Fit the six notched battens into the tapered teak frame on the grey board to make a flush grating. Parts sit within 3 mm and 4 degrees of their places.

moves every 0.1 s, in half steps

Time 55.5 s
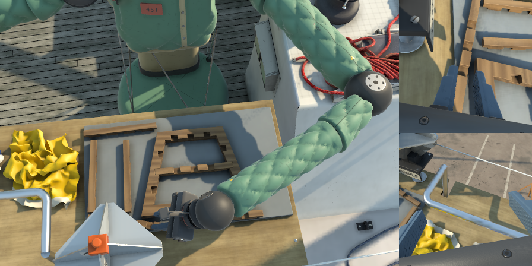C565 R379719345530556423420470448110e292772449 L478785320434575507511500599022e614745395

hold
hold
hold
L500520500
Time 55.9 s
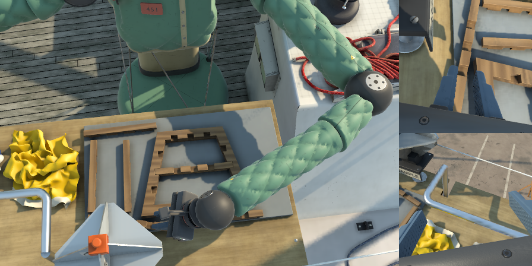C565 R379719345530556422420469448110e292772449 L478784320434575507511500599022e614745395

L500540502500500498500e489520492
L502548502e489522492
L502538502e493522495
L502536502e489526492
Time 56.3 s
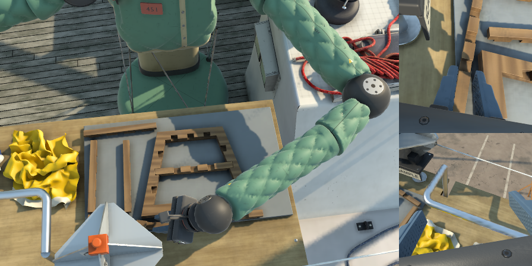C565 R379719345530556422420469448110e292772449 L477794320434575507511500599022e613748394

L502528502e491524495
L502516502e489516492
hold
R501498504 L502498502
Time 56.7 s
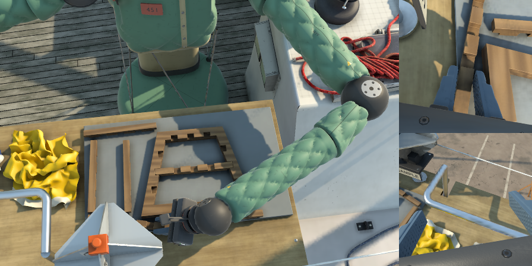C565 R379719345530556422420469448110e292772449 L478798320434575507511500599022e613750394

hold
hold
hold
L502498502500500500478
hold
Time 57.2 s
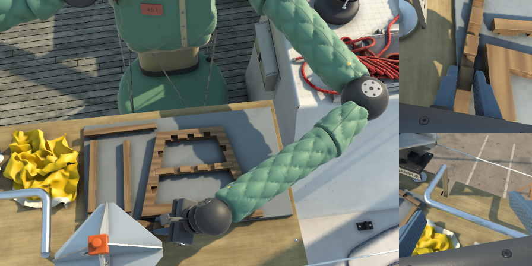C565 R379719345530556422420469448110e292772449 L478798320434575507511500599017e613750394

L502496502
hold
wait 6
L502484502
L503468505
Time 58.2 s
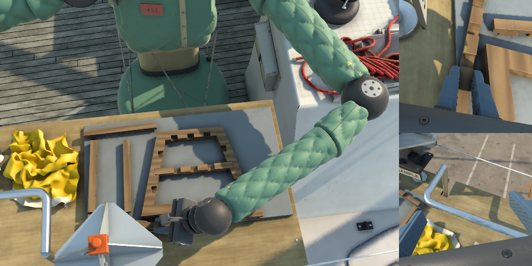C565 R379719345530556422420469448110e292772449 L478797320434575507511500599017e613750394

L511450510500498502500
L526440518500496502500
L557446539500492500500
L586464559500488500500e578482560
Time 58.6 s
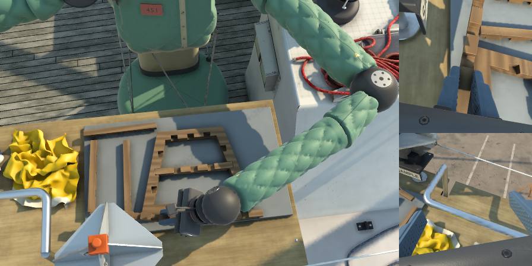C565 R379719345530556423420470448110e292772449 L484787324434575505507500600017e620744400

L599484569500486500500e590488576
L603494572500486500500e587494582
L601510571502486500500e584504587
L595516566502488500500
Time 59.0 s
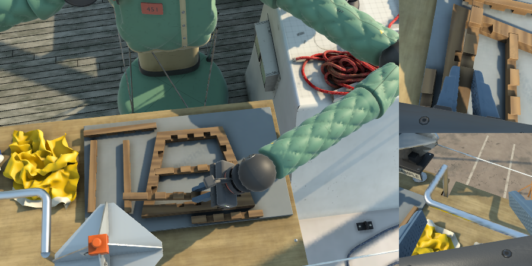C565 R379719345530556422420469448110e292772449 L505786339434575497496500600017e641742419

L586522559500490500500
L574522549500490500500
L540512528
L515504510
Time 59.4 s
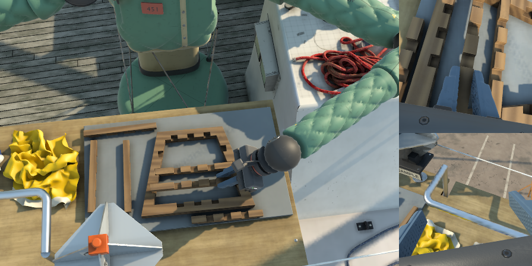C565 R379719345530556422420469448110e292772449 L520790349434575493490500599017e653745434

hold
hold
L502506502
L503514505
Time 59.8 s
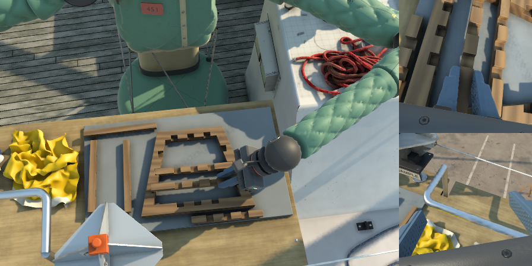C565 R379719345530556422420470448110e292772449 L520791349434575493490500599017e653745434

L502516502
L502512502
L500512502
L502512502
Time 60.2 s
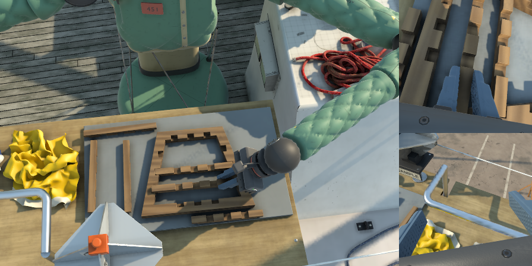C565 R379719345530556422420469448110e292772449 L520794349434575493490500599017e653747434

L502512502
L502508502
L502502502e495498493
L502500502
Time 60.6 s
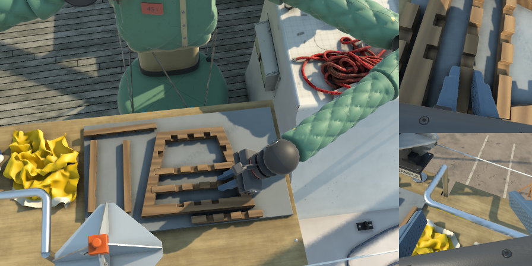C565 R379719345530556422420469448110e292772449 L520797349434575493490500599017e653747434

hold
hold
L502500502500500500510
L502498502500500500505
L502496502
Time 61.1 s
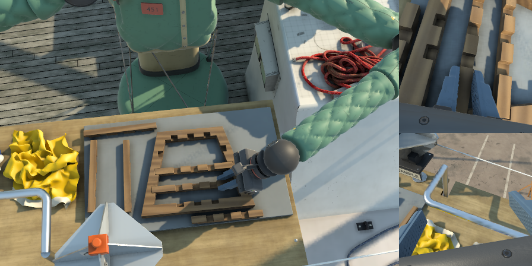C565 R379719345530556422420469448110e292772449 L520797349434575493490500599026e653747434

L500494502
L500486502
L500474500
L500454488
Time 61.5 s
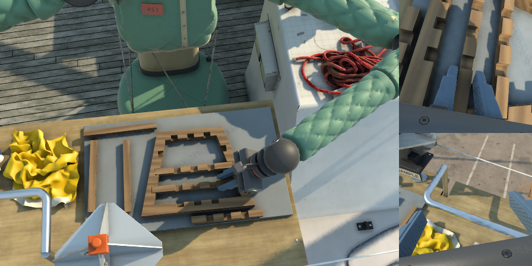C565 R379719345530556422420469448110e292772449 L520795349434575493490500599022e653746434

L498440469
L495446437500500498500
L491464410e451484434
L489484407500500498500
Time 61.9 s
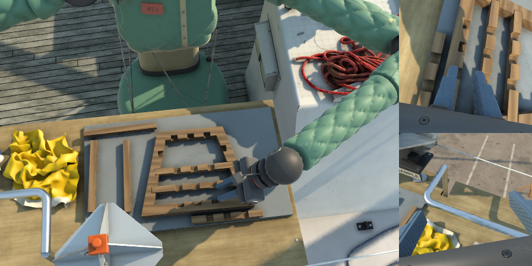C565 R379719345529556422420469448110e292772449 L519785339435576494490500599022e647742426

L493498424
L498500459
L502498488498498500500
hold
